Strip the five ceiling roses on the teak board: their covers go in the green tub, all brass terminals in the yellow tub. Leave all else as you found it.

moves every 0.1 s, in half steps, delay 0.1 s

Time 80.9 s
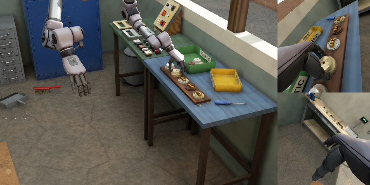C530 R436679578500600500558500419096t515488623i526605624m505606625r484606622l460602603e390661665 L560749752500600501416499554061t515491624i524415625m505416625r489460566l473462559e485673818

L502498500498596500500
L502498502498594502500
L500498500500596502500
L500498498500598502500
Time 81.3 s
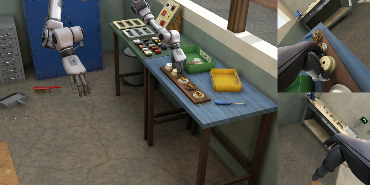C530 R436679578500600500558500419096t515488623i526605624m505606625r484606622l460602603e390661665 L560749752501600501480499598060t515491624i524415625m505416625r489460566l473462559e506666828

L500498498498604502500
L502496498498610502500
L502496498498612502500
L499498496499612504500
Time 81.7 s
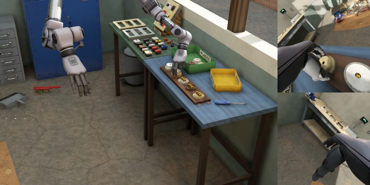C530 R436679578500600500558500419096t515488623i526605624m505606625r484606622l460602603e390661665 L561749752502600500556499583060t515491624i524415625m505416625r489460566l473462559e521665818

L498498498501614504500
L500498498500612502500
L500498498502612502500
L500498498502606502500
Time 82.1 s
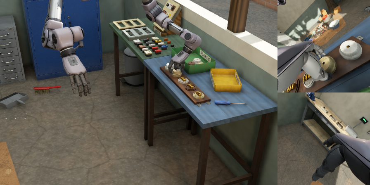C530 R436679578500600500558500419096t515488623i526605624m505606625r484606622l460602603e390661665 L561749752501600499597499525060t515491624i524415625m505416625r489460566l473462559e525670801

L497498497502570502500
L498498498
hold
hold
